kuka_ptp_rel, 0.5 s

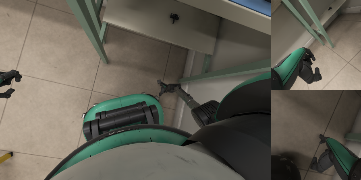R joints 15 19 -10 42 30 -30 26, 183 -338 72, -53 35 -77, 58 -51 -63, 85, tips 17 28 107, 23 135 107, 4 121 123, -9 40 66, -21 39 60. L joints -32 44 39 126 84 -51 -50, 379 368 480, 0 0 -100, -77 64 -1, 16, tips 17 -25 106, 17 -69 108, 7 -44 74, -10 -40 66, -21 -39 59. Torso joints 5. Base. Head -15 59. Camera 262 -18 942, -1 -13 -99, -22 -97 13

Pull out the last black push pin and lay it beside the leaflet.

R: PTP_REL {A1 -2.96, A2 0.86, A3 1.81, A4 6.62, A5 -1.76, A6 -3.80, A7 4.69}
R: GRIP(84.6)
L: GRIP(15.6)
